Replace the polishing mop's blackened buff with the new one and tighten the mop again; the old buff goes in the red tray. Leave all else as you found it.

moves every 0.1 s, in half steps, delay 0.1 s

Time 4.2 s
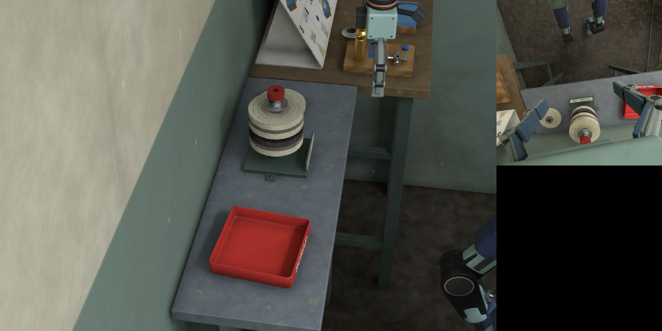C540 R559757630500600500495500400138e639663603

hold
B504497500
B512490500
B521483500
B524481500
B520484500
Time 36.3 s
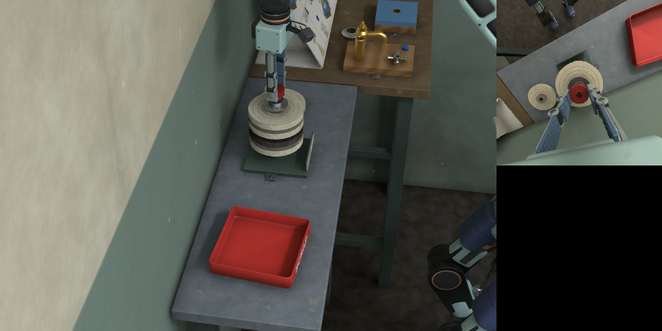C540 R504771642499600500484500401038e589684626

R498500499501396498500
R498500499501396498500
R498500499501396498500
R498500499501398498500e502506526
R498500499500396500500
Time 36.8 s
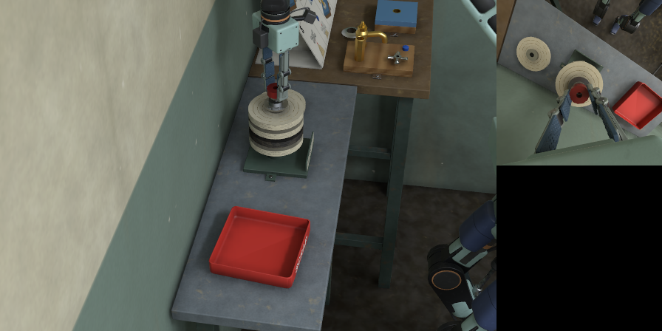C540 R504771642500600500573500432038e590685632

R498500499500396500500
R498500499500396500500
R499498497500398500500
R499498497500398500500
R499496497500398500500
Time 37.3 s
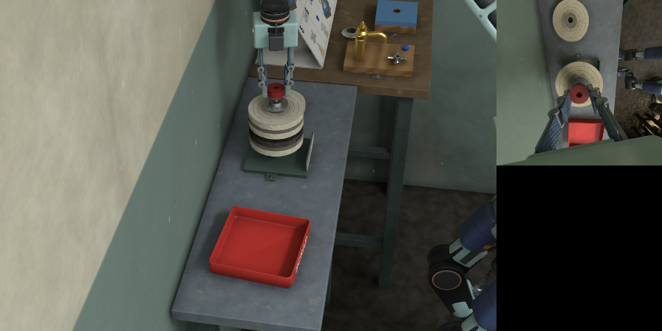C540 R504771642500600500599500514038e591686637

R500496500500396500500
R500496500500404500500
R500496500500442500500
R500496500500480500500
hold
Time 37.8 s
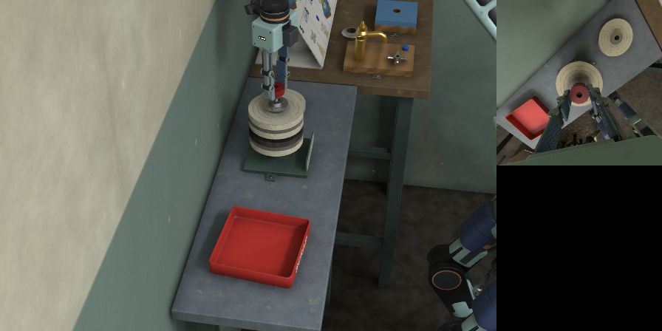C540 R504770642500600500556500583038e591688641

R500498500
hold
hold
R500492500500514500508
R499486497500526500500
R491486486500530500500
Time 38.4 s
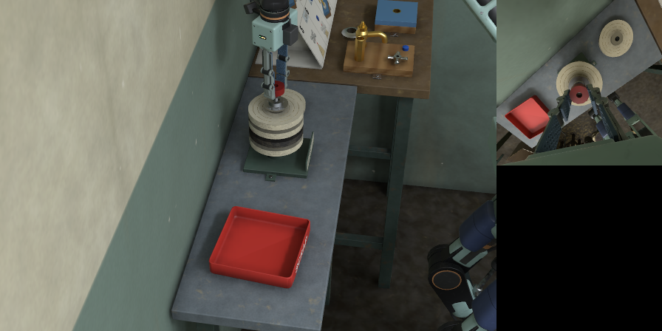C540 R504769642500600500561500579038e591688640

R483490473500530500500
R474494459500530500500
R469498452500530500500
R466500448500530500500
R466502448500530500500
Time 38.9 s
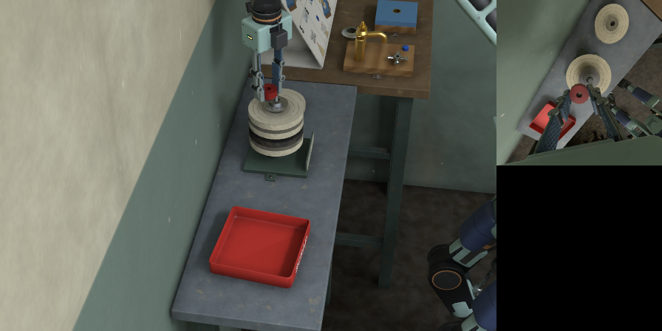C540 R498767632500600500581500559038e585691634

R467504447500530500500
R468510449501530503500
R471534456499530502500
R475560462500530500500
R480584469500530500500
